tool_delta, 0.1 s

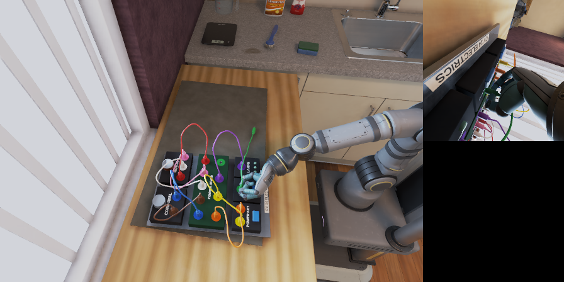R 76 667 342, -83 53 19, -24 -4 -97, 0, tips 13 29 89, 16 47 92, 6 38 52. Base. Camera 1623, 0 79 61, 100 1 0

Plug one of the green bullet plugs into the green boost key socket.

R500501499500500499499t500499500i500501500m500500500
